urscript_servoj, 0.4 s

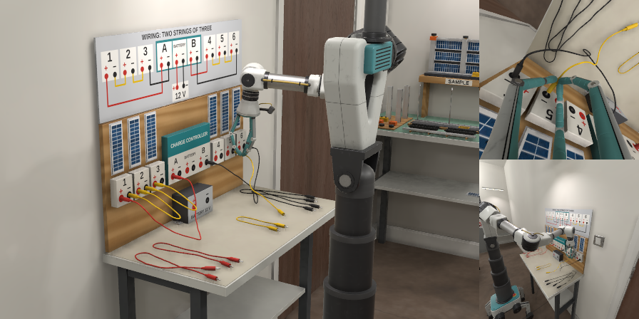R joints 44 54 -43 86 62 -87 -76, 613 -466 964, 13 1 -99, -12 99 0, 3, tips 0 -11 199, 3 3 199, -6 5 199. Torso joints 513. Base. Camera -625 1631 1631, 49 -83 -27, -86 -51 0
servoj([0.7658, 0.9349, -0.7553, 1.4997, 1.0819, -1.5235, -1.3297])
rq_move(250)
set_thumb([0.000, -0.011, 0.199])
set_index([0.003, 0.003, 0.199])
set_middle([-0.006, 0.005, 0.199])
set_torso([0.513])
set_base([0.000, 0.000, 0.0000])

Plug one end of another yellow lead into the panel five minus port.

servoj([0.6533, 1.0126, -0.6978, 1.6235, 1.0523, -1.3585, -1.2837])
rq_move(235)
set_thumb([0.000, 0.005, 0.193])
set_index([-0.015, -0.009, 0.190])
set_middle([0.010, -0.006, 0.190])
set_base([0.000, 0.000, 0.0002])
